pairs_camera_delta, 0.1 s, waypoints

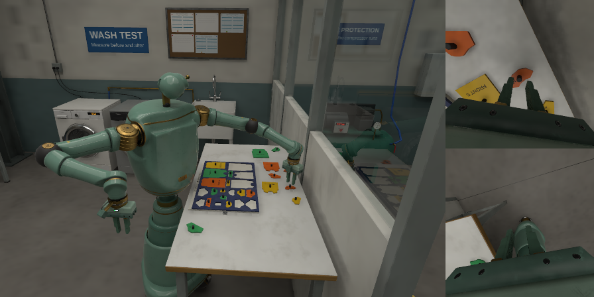R -386 315 1058, -1 92 39, -100 -5 9, 26. L 398 192 1593, -1 92 40, 67 30 -68, 26. Base. Camera 827, 1 -92 -39

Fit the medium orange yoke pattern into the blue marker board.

R: position x=+0 y=+0 z=+0 rotation rx=+0.0 ry=+0.0 rz=+0.3 | L: position x=-1 y=+12 z=+5 rotation rx=-0.1 ry=-0.3 rz=+0.0 | base forward=+0 left=+0 turn_left=-0.1
